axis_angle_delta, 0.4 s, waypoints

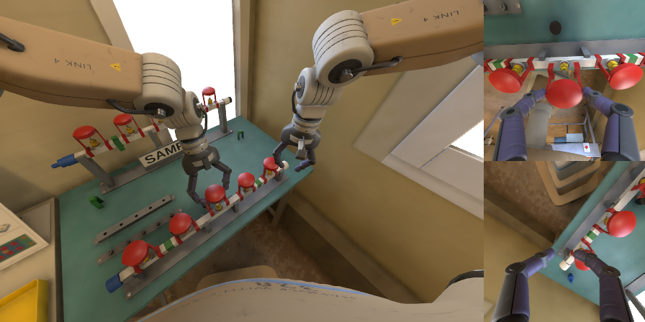R 379 -201 212, -1 1 -100, 44 90 0, 30, tips 0 -23 146, 0 23 146. L 338 29 184, -28 -15 -95, 49 -87 -1, 56, tips 0 36 146, 0 -36 147. Base. Camera 97 -13 586, 65 -10 -75, -15 -99 0

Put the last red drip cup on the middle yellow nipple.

right position: 0.0 0.0 0.0; rotation: -0.58 0.77 -0.28 0.1; gripper: 3.0; index: 0.0 0.0 0.0
left position: 0.2 0.0 -0.1; rotation: -0.11 -0.27 0.96 0.2; gripper: 4.2; thumb: 0.0 -1.0 -0.2; index: 0.0 1.4 -0.3
base: 0.0 0.0 0.0
